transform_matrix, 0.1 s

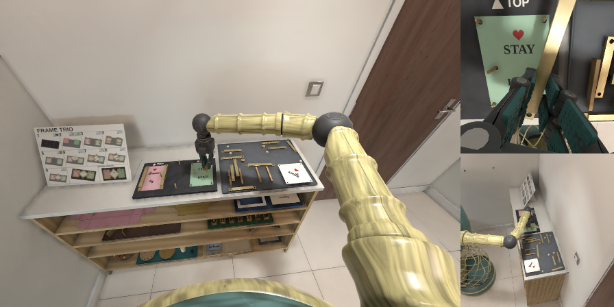R 793 6 104, 0 -1 -100, -34 -94 1, 15. Base. Head -9 40. Camera 134 -13 720, 75 -11 -65, -15 -99 0
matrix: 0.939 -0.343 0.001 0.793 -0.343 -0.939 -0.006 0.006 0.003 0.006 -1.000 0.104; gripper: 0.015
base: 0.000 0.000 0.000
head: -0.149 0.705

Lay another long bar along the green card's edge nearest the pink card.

matrix: 0.982 -0.190 0.001 0.784 -0.190 -0.982 0.003 0.052 0.001 -0.004 -1.000 0.104; gripper: 0.000
head: -0.147 0.704
